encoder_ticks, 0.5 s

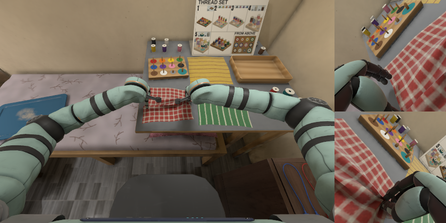R joints 64 44 -68 105 57 -90 104, 524 -102 33, 0 -1 -100, 100 1 0, 0, tips 14 41 101, 18 51 105, 3 46 105. L joints 53 37 -53 105 56 -101 98, 524 96 39, -1 0 -100, -100 -1 1, 71, tips 13 2 105, 18 -82 106, 3 -81 106. Torso joints 234. Base. Head 0 50. Camera 139 0 544, 53 0 -85, 0 -100 0
2773,2549,1270,3248,2701,1022,3237,0,14,41,101,18,51,105,3,46,105,2655,2466,1444,3241,2682,901,3164,71,13,2,105,18,-82,106,3,-81,106,234,0,0,2048,2048,2617

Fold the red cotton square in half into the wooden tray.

2775,2550,1272,3250,2707,1018,3238,0,18,67,84,16,25,92,4,34,98,2658,2467,1446,3244,2688,895,3167,81,13,10,104,18,-89,104,3,-90,106,234,0,0,2048,2048,2617
